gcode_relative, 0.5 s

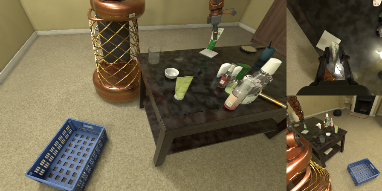R 409 627 687, 15 29 -94, 89 -46 0, 26. Camera 1175 -46 1034, -67 18 -72, 22 97 4

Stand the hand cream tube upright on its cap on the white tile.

G91 G1 X-20.5 Y18.9 Z-17.6 A0.0 B0.1 C0.6 S0.0
